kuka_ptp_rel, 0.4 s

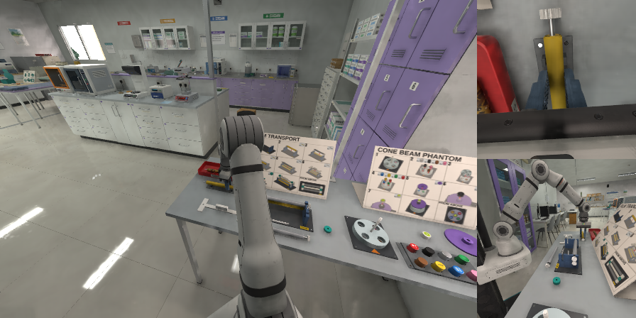R joints 19 35 96 0 49 -62, 594 -180 28, 0 0 -100, -68 73 0, 19. Torso joints 437. Base. Camera 0 105 638, 72 -42 -55, -51 -86 0

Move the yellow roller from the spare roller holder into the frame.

PTP_REL {A1 -0.01, A2 -0.78, A3 -0.26, A4 0.00, A5 1.00, A6 0.01}
GRIP(9.7)
